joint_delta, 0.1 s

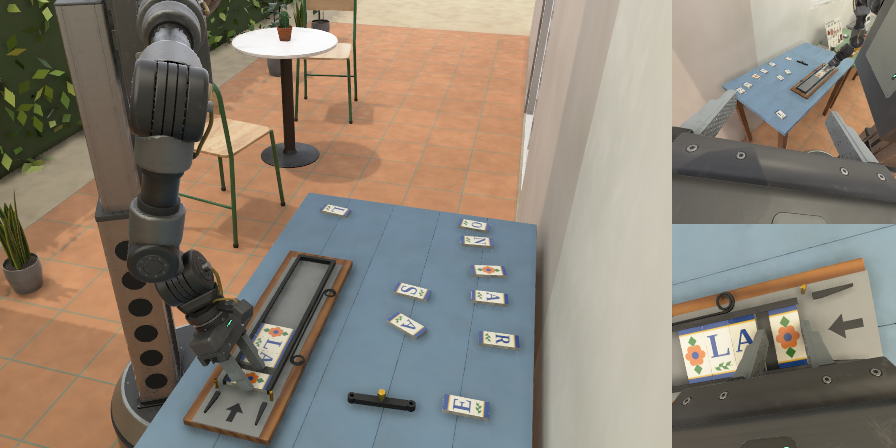R joints 18 91 -122 99 41 -20 -70, 131 -678 34, 42 -24 -87, -49 -87 0, 42. L joints 18 64 27 140 -64 41 -98, 340 257 495, 16 -93 -33, -98 -11 -17, 110. Torso joints 905. Camera 102 -1443 798, 19 83 -53, 97 -23 0

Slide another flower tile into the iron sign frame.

R501506502505498503498500 L500500500500500500499500
